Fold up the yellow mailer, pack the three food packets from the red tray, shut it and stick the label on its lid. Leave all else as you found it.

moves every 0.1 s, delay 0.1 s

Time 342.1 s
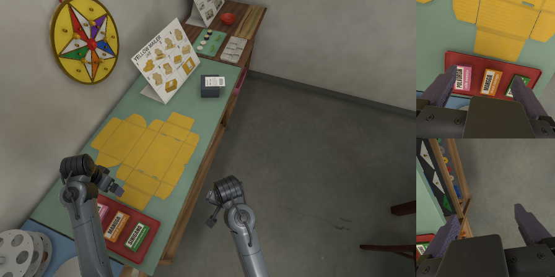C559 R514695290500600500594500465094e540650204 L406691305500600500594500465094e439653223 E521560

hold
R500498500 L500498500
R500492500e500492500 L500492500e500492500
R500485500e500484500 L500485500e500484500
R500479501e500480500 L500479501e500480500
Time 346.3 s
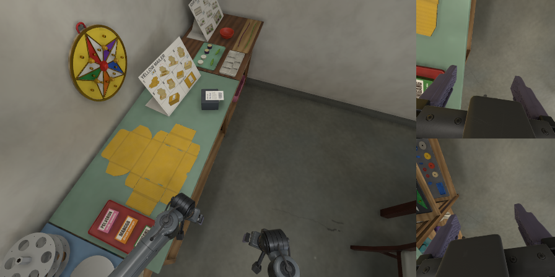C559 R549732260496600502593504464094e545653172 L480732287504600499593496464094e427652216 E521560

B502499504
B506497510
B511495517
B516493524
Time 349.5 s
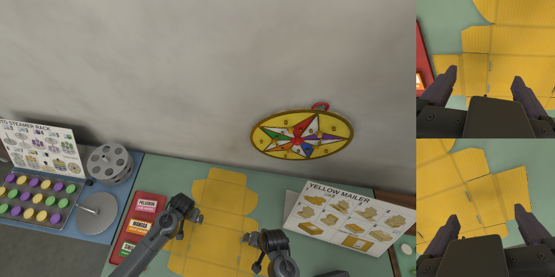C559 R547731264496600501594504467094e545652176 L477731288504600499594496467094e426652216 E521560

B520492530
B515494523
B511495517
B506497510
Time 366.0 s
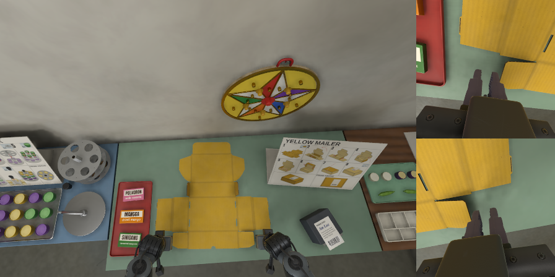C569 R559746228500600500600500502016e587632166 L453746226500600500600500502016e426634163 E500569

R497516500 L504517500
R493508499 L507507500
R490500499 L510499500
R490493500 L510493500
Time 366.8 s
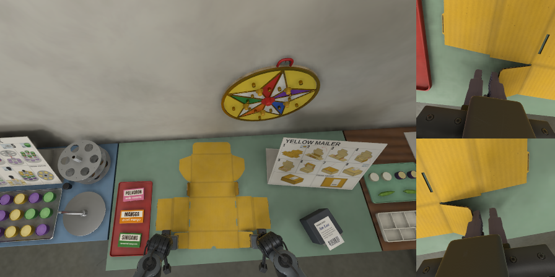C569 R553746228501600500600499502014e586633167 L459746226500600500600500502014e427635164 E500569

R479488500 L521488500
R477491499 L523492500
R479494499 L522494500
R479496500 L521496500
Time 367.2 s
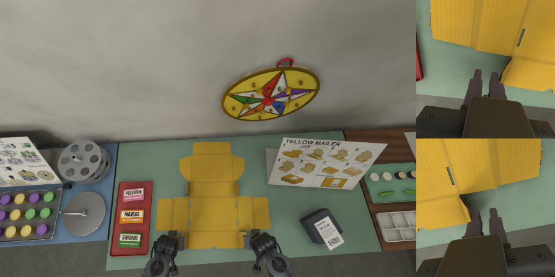C569 R545741228500600500600500502016e585633167 L468741227500600500600500502016e428636165 E500569

R478499500 L521499501
R479504500 L520504501
R481508500 L520508500
R484512500 L517511500
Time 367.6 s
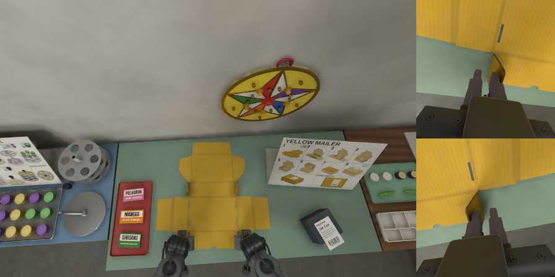C569 R536742228500600500600500502016e582636170 L477742227500600500600500502016e432638169 E500569

R487513500 L513513500
R489513500 L510513500
R493512500 L507512500
R495510500 L505510500
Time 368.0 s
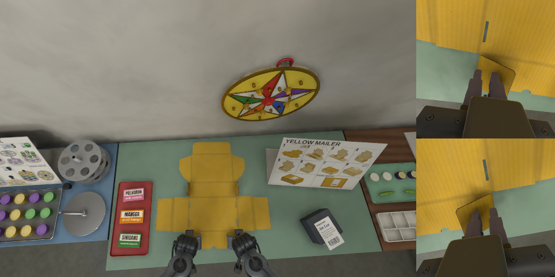C569 R530747228500600500600500502016e577639174 L483747227500600500600500502016e437640172 E500569

R497508499 L503508500
R498507499 L502507500
R498506500 L502507500
R498504500
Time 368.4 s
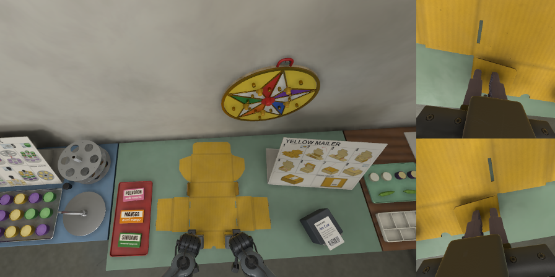C569 R529751228500600500600500502016e575640175 L484751227500600500600500502016e439641174 E500569

hold
hold
hold
R509486500 L491486500
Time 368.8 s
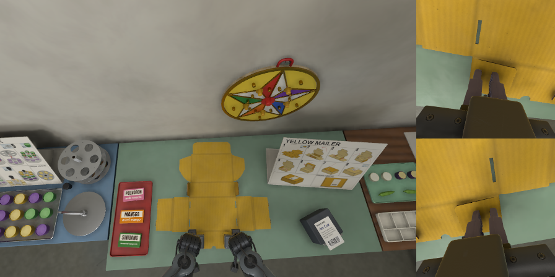C569 R528751228500600500600500502016e575640175 L484751227500600500600500502016e439641174 E500569

R519472500 L482473499e475492486
R526472500 L474472498e472490484
R531475501500500500503 L469475500500500500503
R536473503 L465472502
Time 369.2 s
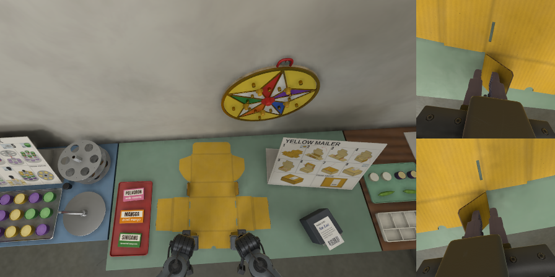C569 R537741228500600500600500502016e584634168 L475741227500600500600500502016e428637167 E500569

R537471507500500500531 L463471506500500500531
R534479523500500501500 L465479521500500499500
R531490539500500501540 L468490538500500499540
R528497548500500502540 L471497547500500499540
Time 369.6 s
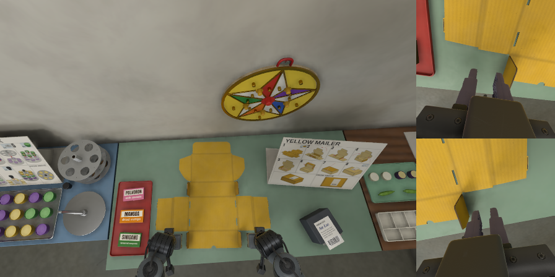C569 R552731235499600500600501502031e582632163 L460731233501600500600499502044e426634162 E500569

R525502547500500502540 L474502546500500498540
R519516537499500501540 L479515537500500498528
R514526528500500501527 L485526527
R508518515 L492519515
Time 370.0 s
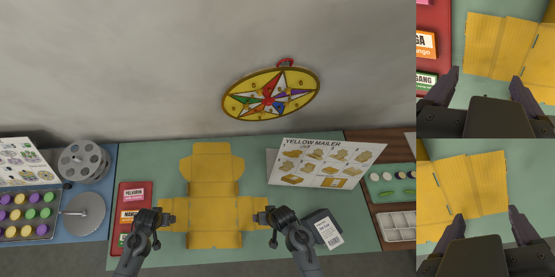C569 R561734252497600500600503502082e574639172 L450734250504600500600496502093e435639169 E500569

R503506504
hold
hold
R500518501 L501518501
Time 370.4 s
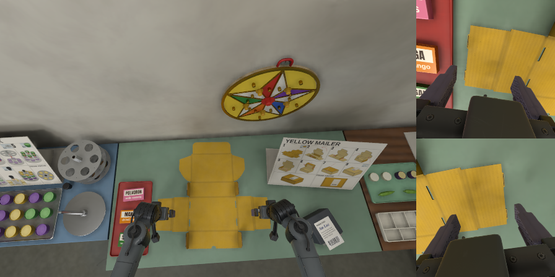C569 R563739255496600500600504502094e574641177 L448738253504600500600496502094e436641174 E500569

R499535500 L501535500
R500531501 L501531500
R499519500 L501519500
R499511499 L501511499
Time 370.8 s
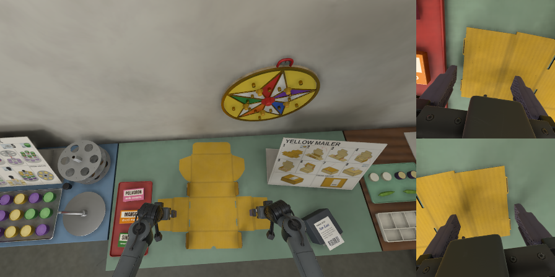C569 R563750256496600500600504502094e575643184 L449750253504600500600496502094e436643180 E500569

R500506500 L500507500
R500505500 L500505500
R499505499 L501504500
R497503500 L503503500
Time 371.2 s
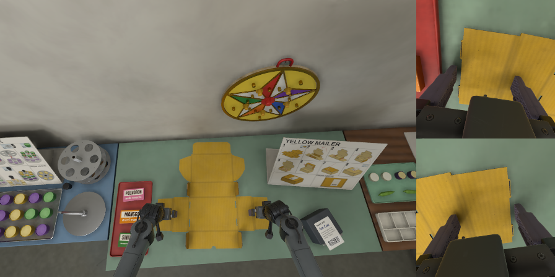C569 R563753256496600500600504502094e575643185 L449753253504600500600496502094e436644182 E500569

R495501501 L505501500
R493501500 L506501500500500499500
R493501500500500501500 L506501500
L505501500
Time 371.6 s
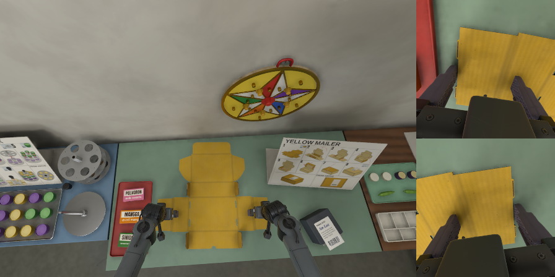C569 R561754256497600500600503502094e575643185 L450754253503600500600497502094e436644182 E500569

R496500500 L504500500
R496498500 L504498500
R496495500 L505495500
R495491500 L505491500
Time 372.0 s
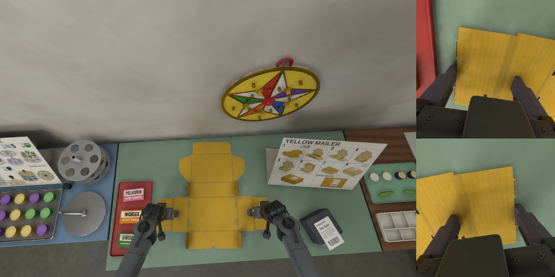C569 R561753256497600500600503502094e575643185 L450753253503600500600497502094e436644182 E500569

R494488500 L506488500
R492487499 L508486500
R491487499 L509486500
R489487499 L511487500
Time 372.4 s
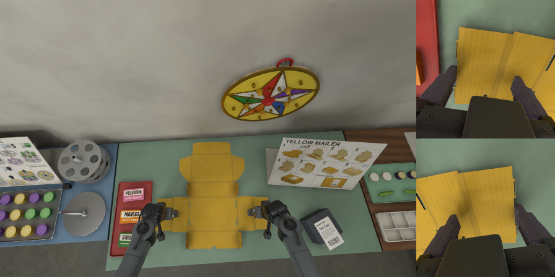C569 R560748256498600500600502502094e575642182 L451748253503600500600497502094e436643179 E500569

R488487499 L512488500
R487488499 L513489500
R486490499 L514489500
R485491499 L515490500
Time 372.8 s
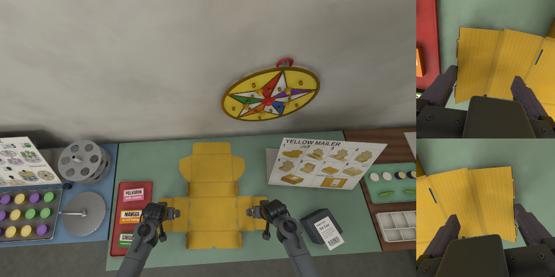C569 R558743256498600500600502502094e575642180 L454743253502600500600498503094e435642177 E500569

R487493499 L514493500
R499502499 L502502500
R512511500500500502486 L489511500500500498486
R518517500500500502500 L483516500500500498500
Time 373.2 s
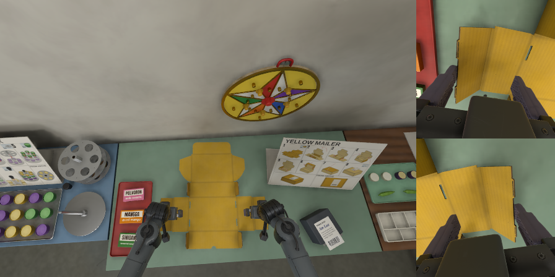C569 R556741256498600500600502502094e575642179 L455741253502600500600498502094e435642177 E500569

R518518500500500502472 L481518499500500498472
R519518500500500501500 L480519499
R518517501 L482517500
R511511500 L489510500
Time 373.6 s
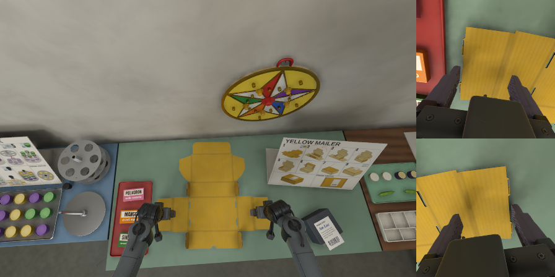C569 R564749256496600500600504502070e575643183 L447749253504600500600496502068e436643180 E500569

R504503500
hold
hold
hold
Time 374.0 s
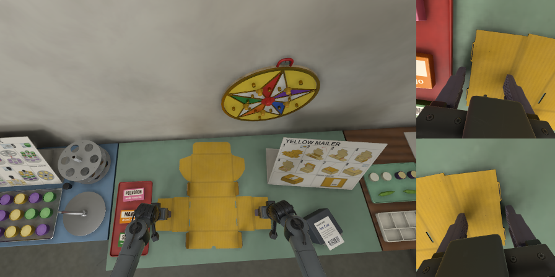C569 R566750256496600500600504502066e576643183 L445751253504600500600496502066e436643180 E500569

hold
R498504500 L502504501
R496507500 L504507501
R495505501 L506505501
R494502500 L506502500
